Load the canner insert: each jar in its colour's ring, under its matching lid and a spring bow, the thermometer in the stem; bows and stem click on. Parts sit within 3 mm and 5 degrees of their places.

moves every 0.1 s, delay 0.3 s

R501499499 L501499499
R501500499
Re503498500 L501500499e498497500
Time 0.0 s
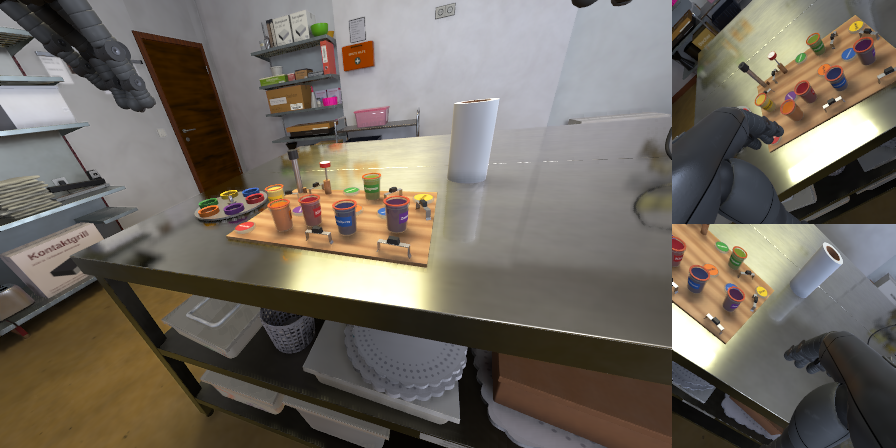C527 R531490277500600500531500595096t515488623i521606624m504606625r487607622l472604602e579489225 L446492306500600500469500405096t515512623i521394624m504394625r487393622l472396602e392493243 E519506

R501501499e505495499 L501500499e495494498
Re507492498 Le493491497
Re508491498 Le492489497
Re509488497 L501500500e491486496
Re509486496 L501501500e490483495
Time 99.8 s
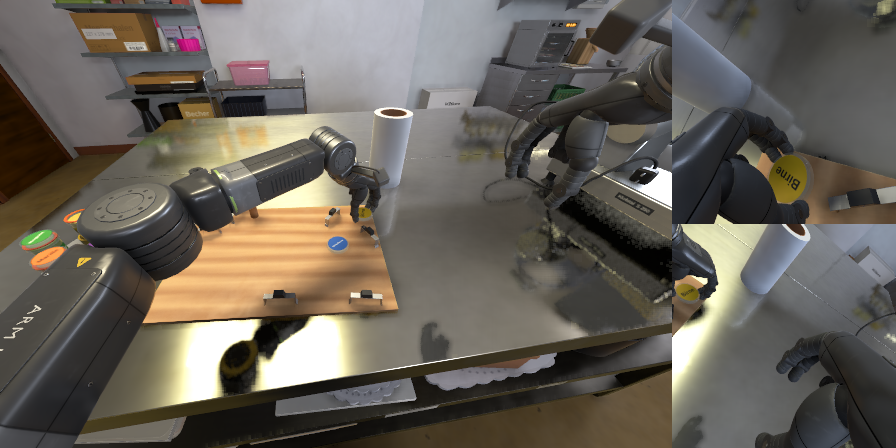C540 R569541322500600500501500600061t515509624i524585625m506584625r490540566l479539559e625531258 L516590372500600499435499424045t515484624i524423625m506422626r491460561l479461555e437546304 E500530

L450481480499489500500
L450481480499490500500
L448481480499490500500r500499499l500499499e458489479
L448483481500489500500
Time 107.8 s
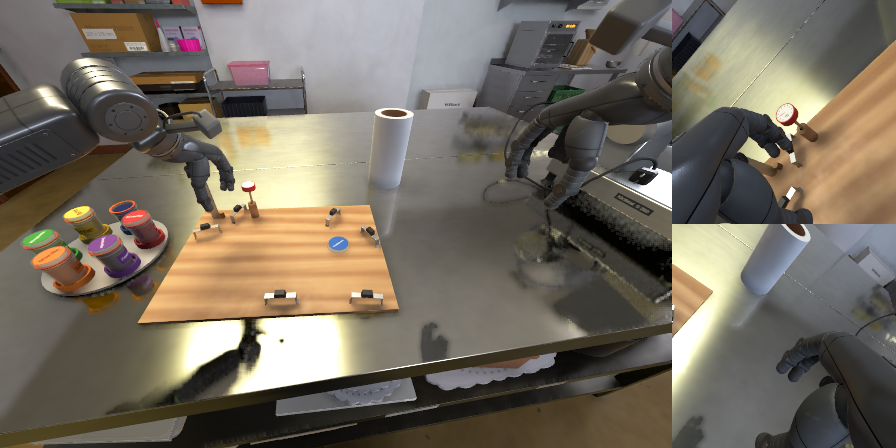C540 R569541322500600500501500600061t515509624i524585625m506584625r490540566l479539559e626531258 L446568353499600499485499401061t515491625i523415625m507415625r490460566l479461560e385535277 E500530

L554521496500511499500
L554522495500511499500e527503522
L554521495501511500500
L553520495501511500500
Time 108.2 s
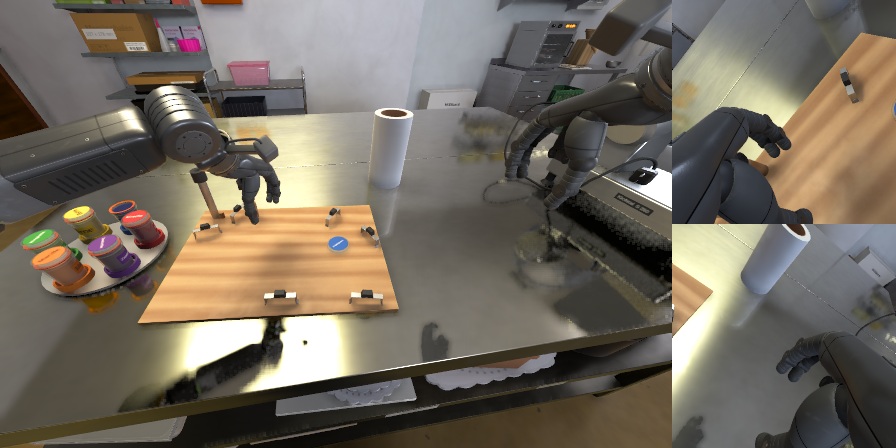C540 R569541322500600500501500600061t515509624i524585625m506584625r490540566l479539559e626531258 L468576352499600499469499405061t515491625i523415625m507415625r490460566l479461560e394537286 E500530

L551520495500510499500
L549519496500510499500
L539515497500508500500
L528511497501506500500e520503509
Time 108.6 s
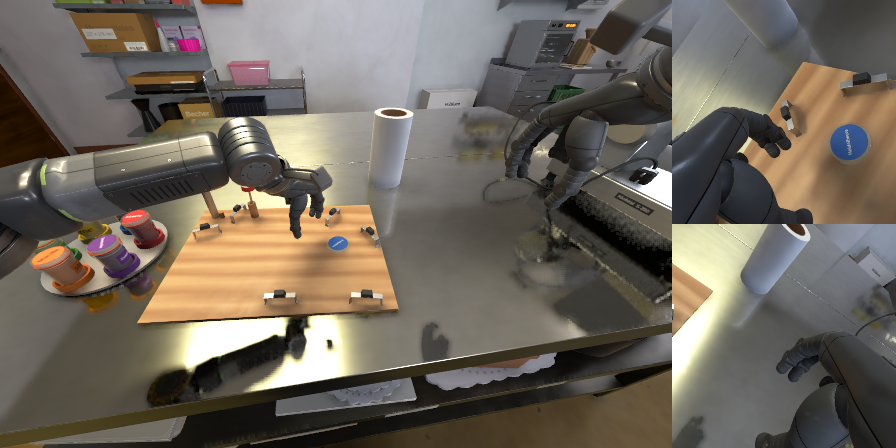C540 R569541322500600500501500600061t515509624i524585625m506584625r490540566l479539559e625531258 L490585350499600499455499411061t515491625i523415625m507415625r490460566l479461560e407539295 E500530

L513505498
hold
L499499499500500499500
hold
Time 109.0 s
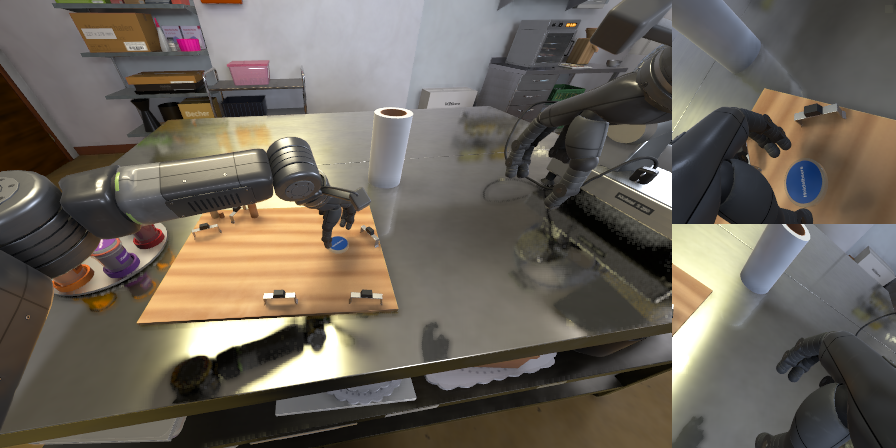C540 R569541322500600500501500600061t515509624i524585625m506584625r490540566l479539559e625531258 L502590349499600499447499415061t515491625i523415625m507415625r490460566l479461560e415541299 E500530

hold
hold
hold
L497499499
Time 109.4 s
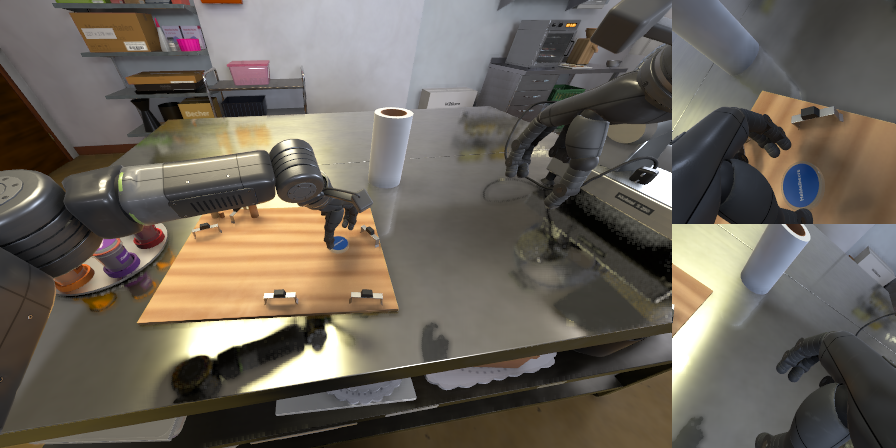C540 R569541322500600500501500600061t515509624i524585625m506584625r490540566l479539559e625531258 L503590349500600499447499415061t515491625i523415625m507415625r490460566l479461560e416541299 E500530

hold
hold
hold
L499506499
L499513499
